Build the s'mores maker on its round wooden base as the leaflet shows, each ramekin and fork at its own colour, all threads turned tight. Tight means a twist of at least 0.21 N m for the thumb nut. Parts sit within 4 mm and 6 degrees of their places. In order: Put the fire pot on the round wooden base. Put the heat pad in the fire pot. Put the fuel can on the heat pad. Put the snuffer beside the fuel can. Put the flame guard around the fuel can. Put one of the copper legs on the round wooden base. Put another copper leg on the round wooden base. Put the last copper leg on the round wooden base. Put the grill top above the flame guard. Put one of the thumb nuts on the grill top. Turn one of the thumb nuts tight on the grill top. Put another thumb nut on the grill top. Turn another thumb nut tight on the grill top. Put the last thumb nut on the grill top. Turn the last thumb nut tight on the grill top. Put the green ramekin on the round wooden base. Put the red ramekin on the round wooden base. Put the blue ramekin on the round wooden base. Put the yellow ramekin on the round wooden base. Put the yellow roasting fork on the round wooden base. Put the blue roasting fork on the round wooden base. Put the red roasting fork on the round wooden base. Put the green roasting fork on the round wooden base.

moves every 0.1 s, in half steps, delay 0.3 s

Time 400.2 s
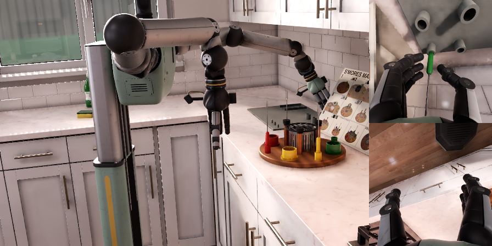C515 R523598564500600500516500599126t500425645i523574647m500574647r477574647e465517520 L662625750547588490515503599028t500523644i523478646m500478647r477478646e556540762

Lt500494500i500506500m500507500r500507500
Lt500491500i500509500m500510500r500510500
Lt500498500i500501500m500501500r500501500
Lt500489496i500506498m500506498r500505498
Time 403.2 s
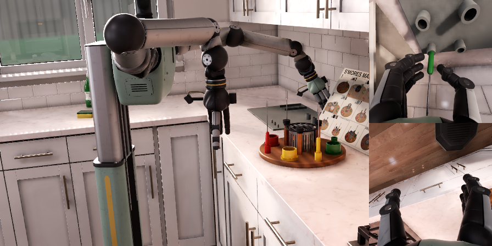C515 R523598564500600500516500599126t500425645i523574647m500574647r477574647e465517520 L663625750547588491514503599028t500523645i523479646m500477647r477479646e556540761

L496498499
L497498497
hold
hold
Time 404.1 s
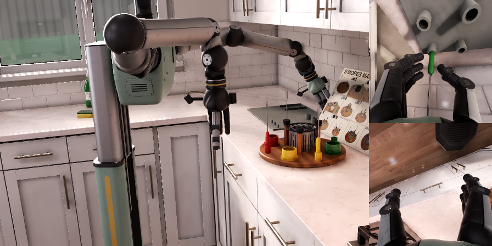C515 R523598564500600500516500599126t500425645i523574647m500574647r477574647e465517520 L662625749547588491514503599028t500523645i523478646m500477647r477478646e556540761

L487478503
hold
hold
hold
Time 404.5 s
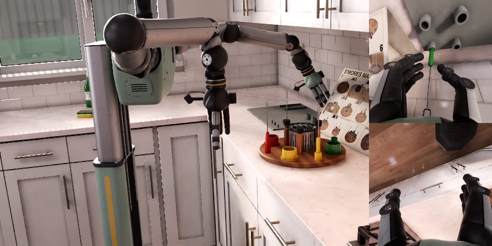C515 R523598564500600500516500599126t500425645i523574647m500574647r477574647e465517520 L659618750547588491514503599028t500523645i523478646m500477647r477478646e552535767

hold
L500508500
L506518500
L511524497
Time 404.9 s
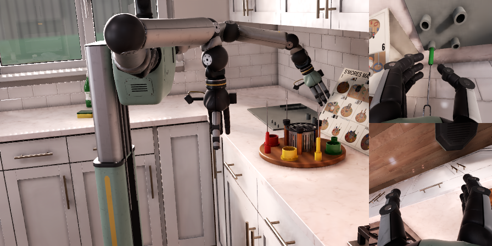C515 R523599564500600500516500599126t500425645i523574647m500574647r477574647e465517520 L658618750547588491514503599028t500523645i523478646m500477647r477478646e552535768

L514526495
L511524497
L509518498
L502508500
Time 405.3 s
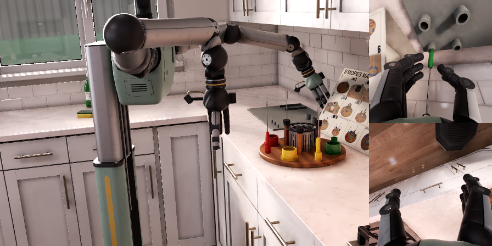C515 R523598564500600500516500599126t500425645i523574647m500574647r477574647e465517520 L660621750547588491514503599028t500523645i523478646m500477647r477478646e554537765

hold
hold
hold
Lt500498500i500501500m500503500r500501500
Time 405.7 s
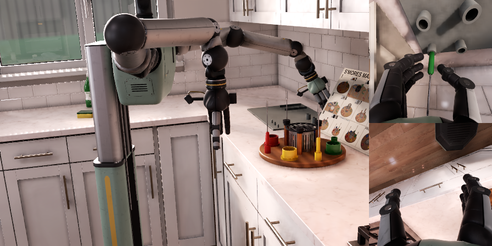C515 R523599564500600500516500599126t500425645i523574647m500574647r477574647e465517520 L663626749547588491514503599028t500523645i523478646m500477647r477478646e556540761

Lt500495500i500505500m500506500r500505500
Lt500491500i500508500m500509500r500508500
Lt500495500i500510500m500506500r500506500
Lt500495500i500505500m500506499r500505500
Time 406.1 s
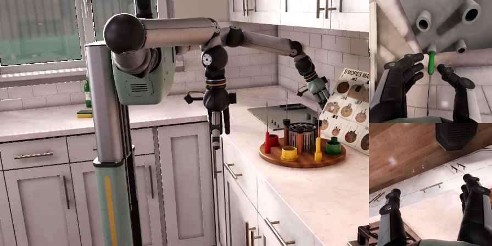C515 R523598564500600500516500599126t500425645i523574647m500574647r477574647e465517520 L662626749547588491514503599026t500523645i523478646m500479647r477478646e556540762

Lt500498500i500501500m500501499r500502500
Lt500494498i500501499m500504499r500502499
Lt500488495i500505498m500507498r500505498
Lt500484493i500508497m500510497r500508497
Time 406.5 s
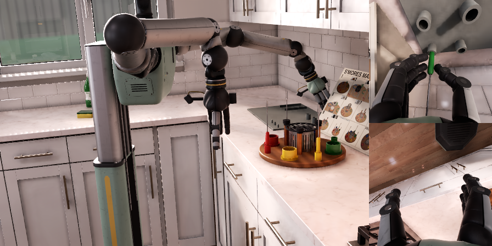C515 R523598564500600500516500599126t500425645i523574647m500574647r477574647e465517520 L662626749547588491514503599012t500516645i523487647m500486647r477486646e556540762

Lt500487494
Lt500489496m500512496
Lt500492497i500501500m500513495r500501500
Lt500493498m500512496
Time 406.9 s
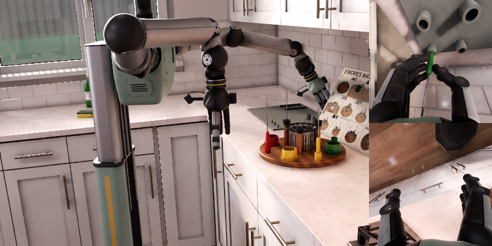C515 R523598564500600500516500599126t500425645i523574647m500574647r477574647e465517520 L662626749547588491514503599008t500511643i523492644m500485647r477491644e556540762

L498496501t500495498i500499501m500510497r500499501
L498480500t500496498i500498501r500498501
L498462500t500497499m500509497r500498501
L496456499t500498499i500498501m500508497r500498501
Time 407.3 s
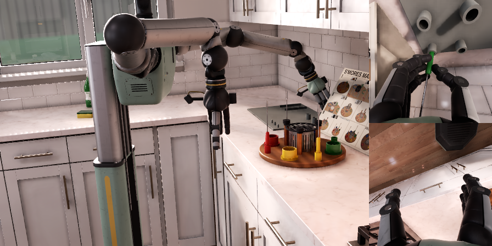C515 R523598564500600500516500599126t500425645i523574647m500574647r477574647e465517520 L662626749547588491514503599008t500511644i523494644m500485647r477493644e556540762

L496460499t500498499i500498501r500498501e501476494
L496476499
Lt500498499m500509497
hold
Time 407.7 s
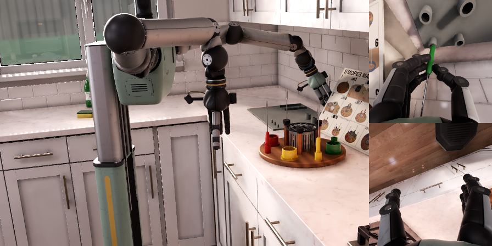C515 R523598564500600500516500599126t500425645i523574647m500574647r477574647e465517520 L663618749547588491514503599009t500512644i523492645m500486647r477491645e555537762

Lt500497499
L492498500t500495499
L465492501496500499500
L432486499494500499500
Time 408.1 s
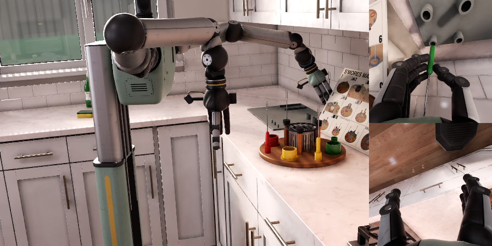C515 R523599564500600500516500599126t500425645i523574647m500574647r477574647e465517520 L663617749547588491514503599009t500513644i523491645m500487647r477490645e555535762

L408478481494500499500m500507498
L396472453494498499500t500497499
L410466423494496499500m500506498e461484540
L433468400t500498499i500499500r500499500e493480504
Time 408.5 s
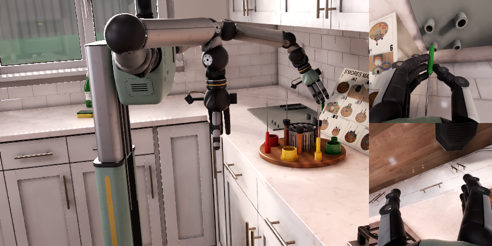C515 R523599564500600500516500599126t500425645i523574647m500574647r477574647e465517520 L653615748547587489514505599008t500513645i523491645m500487647r477490645e549533772

L460476380500498502500t500499499m500505498e526482470
L487486375501496502500i500498501r500498501e550488443
L505494373500496500500t500498499i500499501r500499501e561488423
L517500376500496500500t500496498m500506498
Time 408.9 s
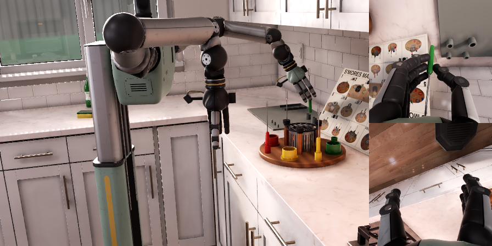C515 R523598564500600500516500599126t500425645i523574647m500574647r477574647e465517520 L635609731549586487512508599009t500514645i523490645m500487647r477490645e540530782

L521502375t500495498i500501499r500501499
L521504375500498500500
L515506378m500507498e546504394
L506510378498498500500t500494498i500501500r500501500e538502390
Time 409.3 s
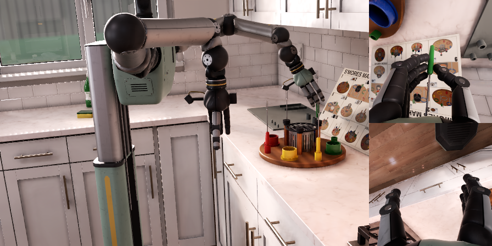C515 R523599564500600500516500599126t500425645i523574647m500574647r477574647e465517520 L638608703549587489509508599009t500514645i523489646m500487647r477489646e552527766

L495512375i500501500m500508497r500501500
L485514383498498500500
L479512404
L478508432499498498500m500507497
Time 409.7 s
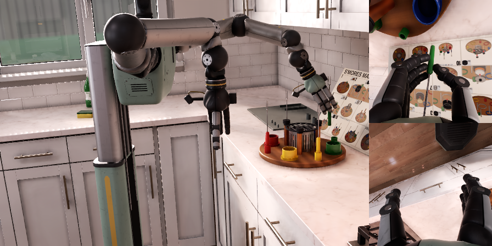C515 R523599563500600500516500599126t500425645i523574647m500574647r477574647e465517520 L641610675549587489507508599008t500513644i523490645m500487647r477490645e562527743

L486504467t500496499
hold
Lt500497499i500499500r500499500
hold
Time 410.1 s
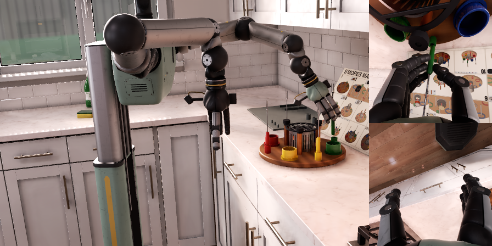C515 R523599563500600500516500599126t500425645i523574647m500574647r477574647e465517520 L637613655549586490506509599008t500513644i523491645m500487647r477491645e565530726

L498500501
hold
hold
hold
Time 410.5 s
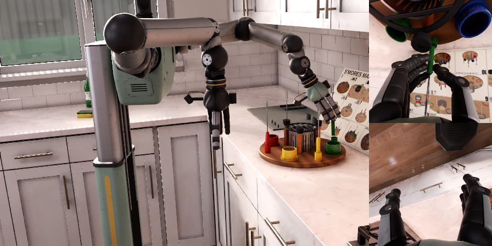C515 R523599564500600500516500599126t500425645i523574647m500574647r477574647e465517520 L637613655549586489506509599009t500513645i523490645m500487647r477490645e565531725

hold
L500504506
L504510507
L505510505
L503506503
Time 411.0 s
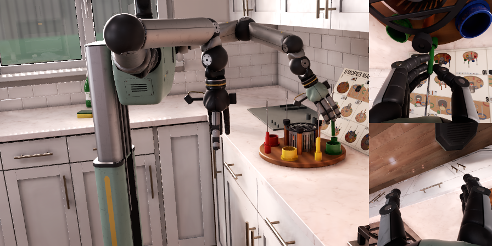C515 R523599563500600500516500599126t500425645i523574647m500574647r477574647e465517520 L637613655549586489506509599009t500513645i523490645m500487647r477490645e565531725

L502506500
L500506502
L497506503
L497504503
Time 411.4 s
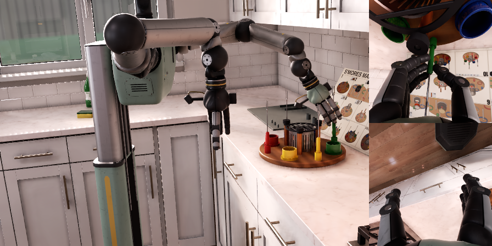C515 R523599563500600500516500599126t500425645i523574647m500574647r477574647e465517520 L638616656549586489506509599009t500513645i523490645m500487647r477490645e566532725

hold
hold
hold
hold
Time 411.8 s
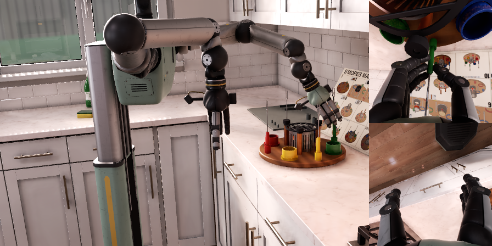C515 R523599563500600500516500599126t500425645i523574647m500574647r477574647e465517520 L638617656549586489506509599009t500513645i523490645m500487647r477490645e566533724

hold
L499496504
hold
hold
L497498503
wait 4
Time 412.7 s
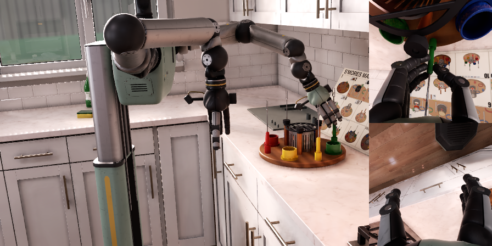C515 R523599563500600500516500599126t500425645i523574647m500574647r477574647e465517520 L638617656549586489506509599009t500513645i523490645m500487647r477490645e566533725

L498508501
L498518501
L498524501
L498520501
L498510501
hold
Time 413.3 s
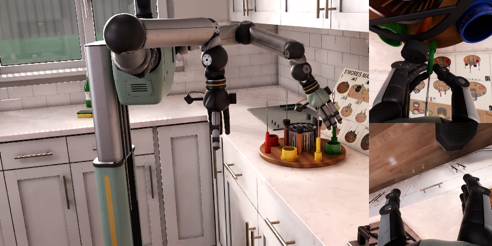C515 R523599563500600500516500599126t500425645i523574647m500574647r477574647e465517520 L638620656549586490506509599009t500513645i523490645m500487647r477490645e566535724

hold
Lt500497499m500506498
Lt500499500m500502499
Lt500501500m500499500
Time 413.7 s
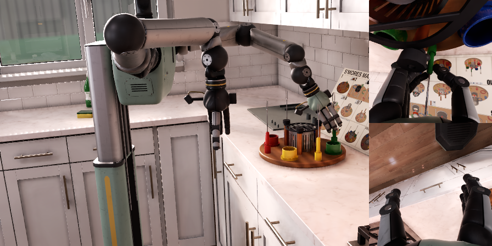C515 R523599563500600500516500599126t500425645i523574647m500574647r477574647e465517520 L638622656549586489506509599009t500513645i523490645m500487647r477490645e566536724

Li500499500r500499500
Lt500501500i500498500m500499500r500498500
Lt500502500
Lt500504500i500496500m500497500r500496500
Lt500505500i500494501m500496500r500494501
Li500494501
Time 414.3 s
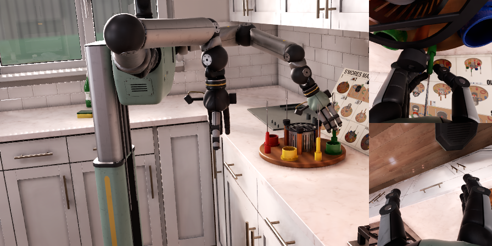C515 R523599563500600500516500599126t500425645i523574647m500574647r477574647e465517520 L638622656549586489506509599012t500515645i523489645m500485647r477489645e566536724

Lt500503500r500496501
hold
Li500498501
Lm500500499r500499500
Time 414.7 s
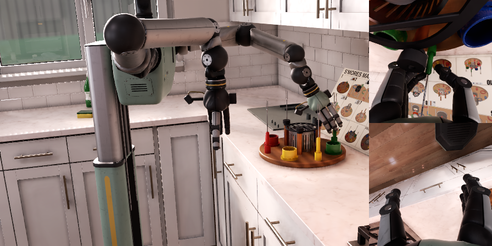C515 R523599563500600500516500599126t500425645i523574647m500574647r477574647e465517520 L638622656549586489506509599019t500519645i523484646m500482647r477484646e566536724

Li500499500
hold
hold
L488468499t500503500i500497500m500497500r500496500e499476498
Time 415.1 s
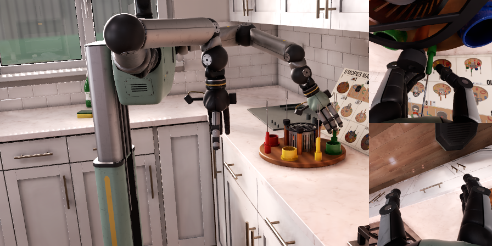C515 R523599563500600500516500599126t500425645i523574647m500574647r477574647e465517520 L638622656549586489506509599021t500520645i523482647m500481647r477482646e566536724

L479434495t500507500i500493500m500493500r500493500
L469412492500504500500t500510500i500490500m500490500r500490500
L459412500500506500500t500511500i500489500m500489500r500489500
L452422525500506500500t500509500i500491500m500491500r500491500
L449442553
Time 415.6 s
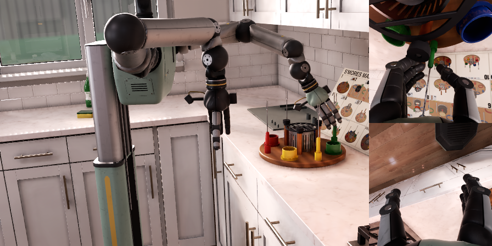C515 R523599563500600500516500599126t500425645i523574647m500574647r477574647e465517520 L636615655550586489506509599026t500523645i523479647m500479646r477479646e565531725

L460460583500502502500e479476583
L472476609e471484598
L481494621e466500601
L482508626500496500500e460510601
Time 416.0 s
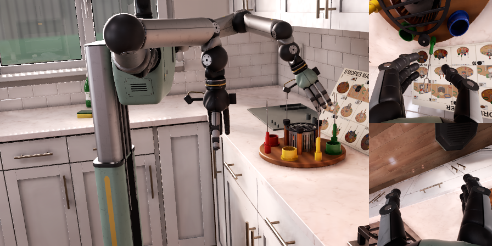C515 R523599563500600500516499599126t500425645i523574647m500574647r477574647e465517520 L626599659549586487510509599047t500533645i523468647m500468646r477468646e563522735

L478524620
L471532612500496500500
L454542600
L438546583500496500500
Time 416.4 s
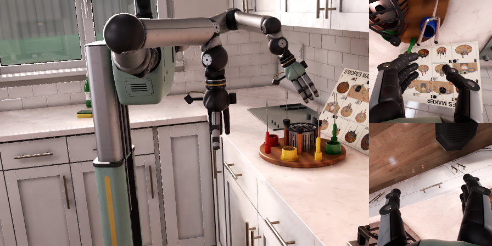C515 R523599564500600500516500599126t500425645i523574647m500574647r477574647e465517520 L622597684549586487509509599049t500534645i523467647m500467646r477467646e555521758

L425546568
L422542554e449520553
L430536540
L443528529
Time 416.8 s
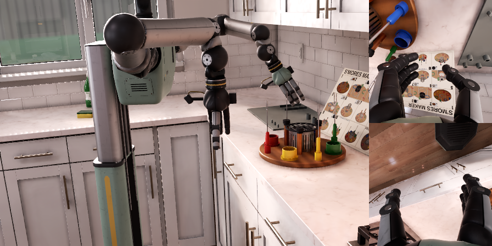C515 R523598564500600500516500599126t500425645i523574647m500574647r477574647e465517520 L612606706550586489507509599049t500534645i523467647m500467646r477467646e543528778

L465516516
hold
hold
hold
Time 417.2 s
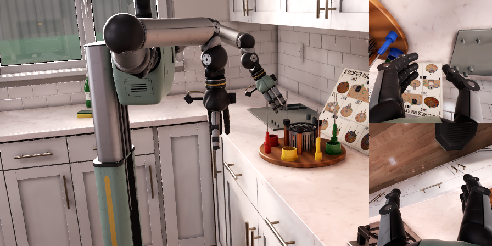C515 R523598564500600500516500599126t500425645i523574647m500574647r477574647e465517520 L597614716550586489506509599049t500534645i523467647m500467646r477467646e532533789

L498498500500498500500
hold
hold
hold
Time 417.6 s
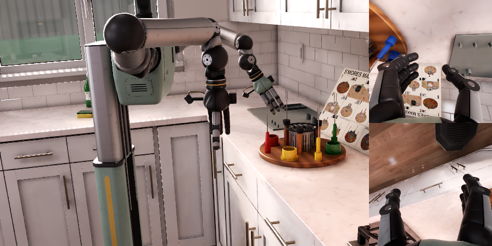C515 R523599564500600500516500599126t500425645i523574647m500574647r477574647e465517520 L596615716550586489506509599049t500534645i523467647m500467646r477467646e531533790

hold
hold
hold
hold
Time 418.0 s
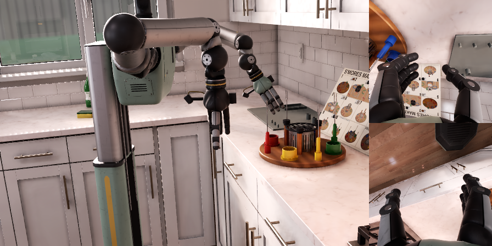C515 R523598564500600500516500599126t500425645i523574647m500574647r477574647e465517520 L596615716550586489505509599049t500534645i523467647m500467646r477467646e532533789

hold
hold
hold
hold
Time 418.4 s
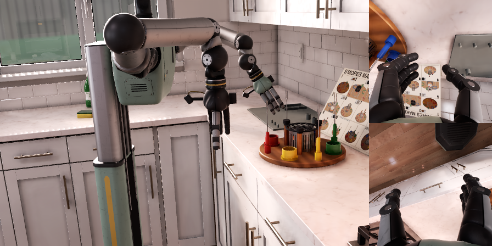C515 R523598564500600500516500599126t500425645i523574647m500574647r477574647e465517520 L596615716550586489505509599049t500534645i523467647m500467646r477467646e532533789

done
